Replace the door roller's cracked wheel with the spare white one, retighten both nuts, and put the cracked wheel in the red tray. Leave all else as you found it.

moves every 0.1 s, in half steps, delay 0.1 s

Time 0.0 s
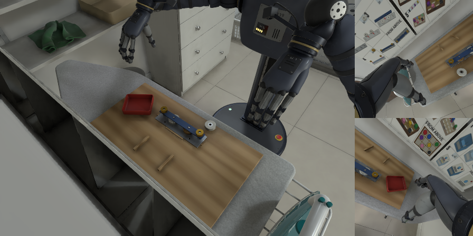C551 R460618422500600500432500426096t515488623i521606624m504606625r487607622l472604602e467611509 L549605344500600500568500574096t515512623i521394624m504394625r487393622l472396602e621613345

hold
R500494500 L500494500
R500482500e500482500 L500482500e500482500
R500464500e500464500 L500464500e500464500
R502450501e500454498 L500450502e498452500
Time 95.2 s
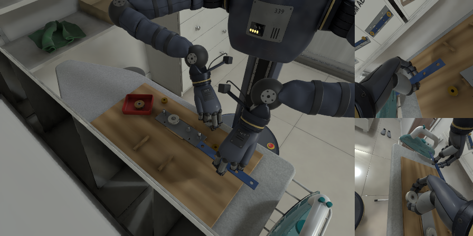C551 R520651370500600500533500406033t515523624i524571625m506572625r490541557l478542551e447587439 L525642323500600500565500576020t515471624i524436625m506435625r490457556l478458551e621585324

R502482500r500501499
hold
hold
hold
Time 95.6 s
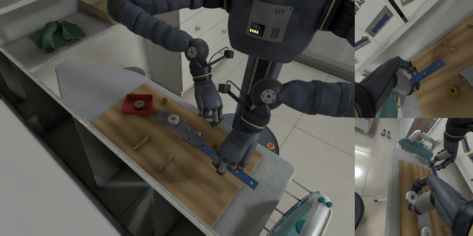C551 R520648370500600500533500406033t515523624i524571625m506572625r490542556l478542550e447586439 L525642323500600500565500576020t515471624i524436625m506435625r490457556l478458551e621585324

R489500498500506500500
R476500495500514500500
R459498491500526500500
R443500487500536500500 Lt502493499m499504499
R435500485500542500500
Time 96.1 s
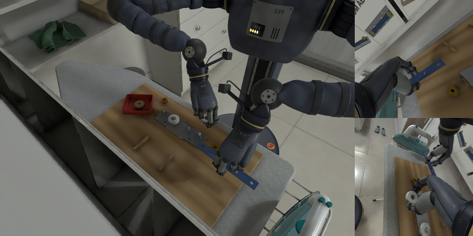C551 R514648368500600500520500402033t515523624i524571625m506572625r490542556l478542550e446586442 L526642323500600500565500576020t515471624i524436625m506435625r490457556l478458551e621585324

R437502484500542500500
R452508487500532500500
R467512491500522502500
R485512495 Lt500492498
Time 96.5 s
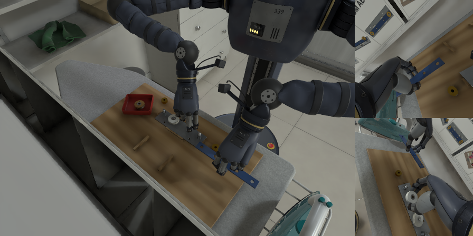C551 R502649365501600501494501400033t515523624i524571625m506572625r490542556l478542550e445588445 L525642323500600500565500576020t516471624i524436625m505436625r490457556l478458551e621585324

R496508499
R500504500498500500500
R500502502
hold
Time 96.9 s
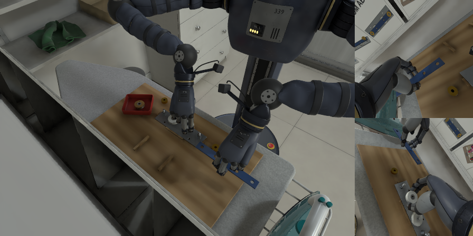C551 R501650365500600500491500400033t515523624i524571625m506572625r490542556l478542550e445589445 L526642323500600500565500576020t516471624i524436625m505436625r490457556l478458551e621585324

hold
R502502500
R502504500
R502506500 Lt499492498i499503500
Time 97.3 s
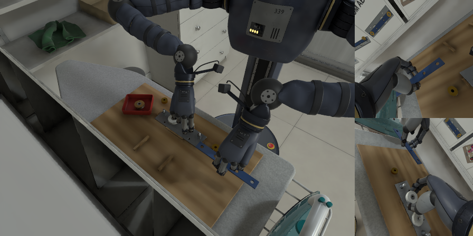C551 R501651365500600500491500400033t515523624i524571625m506572625r490542556l478542550e445589445 L525642323500600500565500576020t516471624i524436625m505436625r490457556l478458551e621585324

R500506500
R500506500
R500506500e500494498
Re500492498
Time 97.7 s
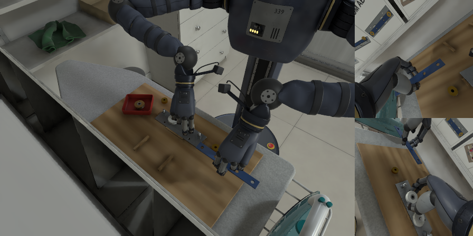C551 R501653365500600500491500400033t515523624i524571625m506572625r490542556l478542550e445590445 L525642323500600500565500576020t515471624i524435625m505436625r490457556l478458551e621585324

hold
hold
hold
R500502502
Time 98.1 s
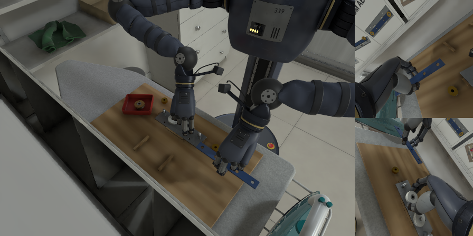C551 R501653365500600500491500400033t515523624i524570625m506572625r490542556l478542550e445589445 L525642323500600500565500576020t515471624i524435625m505436625r490457556l478458551e621584324

R500508502
R500514502
R500516500
R500512500
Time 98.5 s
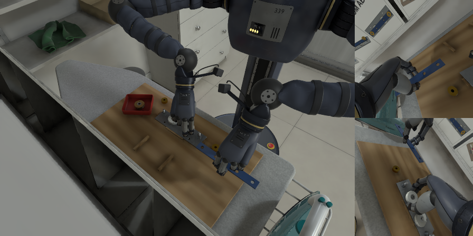C551 R501655365500600500491500400033t515523624i524570625m506572625r490542556l478542550e445590445 L525642323500600500565500576020t515471624i524435625m505436625r490457556l478458551e621584324

R500510500
hold
hold
hold
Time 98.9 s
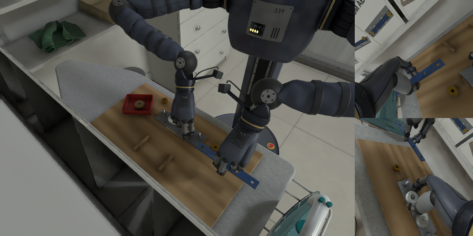C551 R501656365500600500491500400033t515523624i524571625m506572625r490542556l478542550e446591444 L525642323500600500565500576020t515471624i524435625m505436625r490457556l478458551e621584324

Rt500509498i499497499m500495498
Rt500503500i500499500m500498500
Rt500499500i500501500m500501500
Rt500498500i500502500m500502500
Rt500497500i500503500m500503500
Rt500496500i500504500m500504500
Rt500492500i500507500m500507500r500500503l500498504
Rt500494500m500505500r500499504l500499503
Rr500500505l501498505
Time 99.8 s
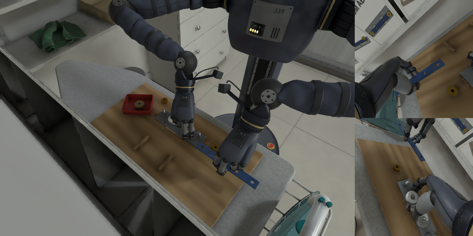C551 R501656365500600500491500400048t515516625i524578625m506579626r490542558l478541553e446591444 L525642323500600500565500576020t515471624i524435625m505436625r490457556l478458551e621584324

Rr500500504
R500496500r500500503l500500502
R500490500l500500502
R500480502r500500502 L499498502
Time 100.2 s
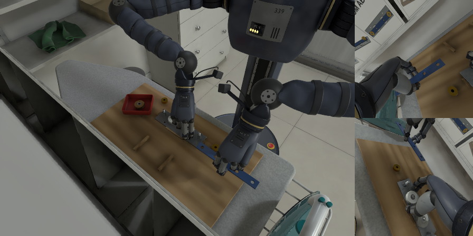C551 R501656365500600500491500400051t515514625i524580625m506580626r490542563l478540556e445591444 L525642323500600500565500576020t515471624i524435625m505436625r490457556l478458551e621584324

R499468504500498500500l500500502 L493500512
R496458509500494500500l500500502 L484500526
R481460525500480500500r500499501 L470502546
R468472547502464500500 L457504563
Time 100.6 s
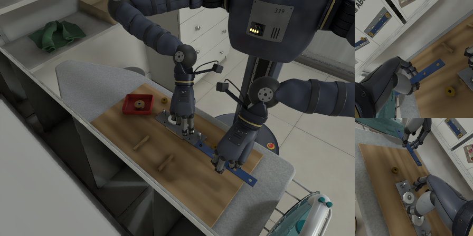C551 R500649366500600500495500400051t515513625i524580625m506580626r490542564l478539559e444587450 L523642326500600500565500576020t515471624i524435625m505436625r490457556l478458551e616585324

R455486564502452500500r500499501 L451504573e430500508
R451494571500448500500r500499501e497476610 L451504573e429498511
R449498572500446498500e504480606 L455504570e428502515
R450498567500446498500 L456506568e430504518
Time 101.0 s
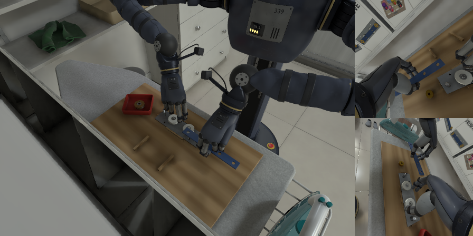C551 R492646377499600501524501403052t515513625i524580625m506580626r490541565l478539559e443583467 L514643339500600500565500576020t515471624i524435625m505436625r490457556l478458551e605585326

R450500567500444500500 L456504568
R449500572502442500500 L453504571
R448502574502442500500 L451506573
R451504571501444498500 L453508573
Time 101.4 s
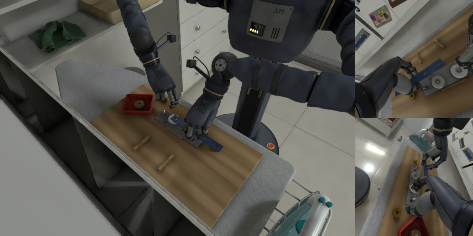C551 R480646394499600500565500424052t515513625i524580625m506580626r490540566l478539559e446584488 L503644356500600500565500576020t515471624i524435625m505436625r490457556l478458551e586588332

R456506566501448498500 L454508568e433508538
R468508549502460500500 L465512553e446502533
R482510527502478500500 L479516534e468510522
R493508512502490501500 L491514514t499493499i500504499m501503499e484512512
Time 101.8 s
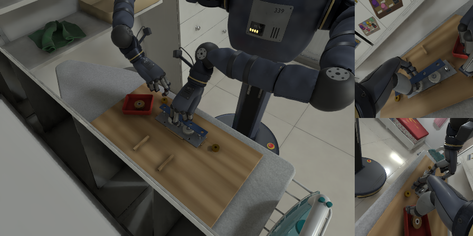C551 R471647406500600499586499448052t515513625i524580625m506580626r490540566l478539559e448585493 L494647369500600500565500576020t515471624i524435625m505436625r490457556l478458551e575590339

L497510503e493506506
L502508500
hold
hold
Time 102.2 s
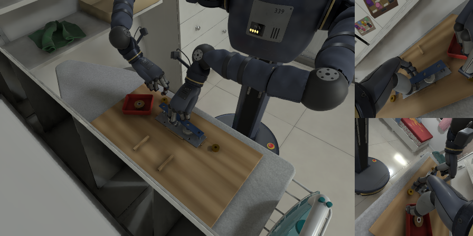C551 R471648407500600500587500451052t515513625i524580625m506580626r490540566l478539559e447585493 L494649370500600500565500576021t514471625i524436625m507435625r490457556l478458551e574590340

L500500502500496500500t501492498
L500500502500494500500
L500504502500494500500
L498506500500494500500e497522505
